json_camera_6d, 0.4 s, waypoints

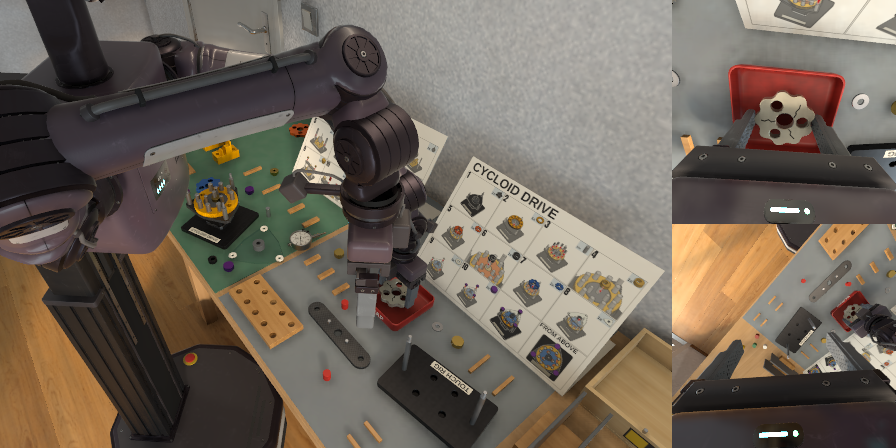R 39 73 610, 0 73 68, 6 -68 73, 110. L 135 148 1059, 0 73 68, 60 54 -58, 74. Base. Camera 869, 0 -73 -68
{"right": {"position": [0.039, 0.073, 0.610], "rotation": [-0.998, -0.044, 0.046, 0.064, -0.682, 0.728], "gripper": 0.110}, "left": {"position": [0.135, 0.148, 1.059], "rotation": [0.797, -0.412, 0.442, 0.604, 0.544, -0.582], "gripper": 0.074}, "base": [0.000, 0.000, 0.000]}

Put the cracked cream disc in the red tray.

{"right": {"position": [0.039, 0.073, 0.610], "rotation": [-0.998, -0.044, 0.046, 0.064, -0.681, 0.729], "gripper": 0.110}, "left": {"position": [0.134, 0.164, 1.074], "rotation": [0.797, -0.413, 0.440, 0.603, 0.544, -0.583], "gripper": 0.065}, "base": [0.000, 0.000, 0.000]}
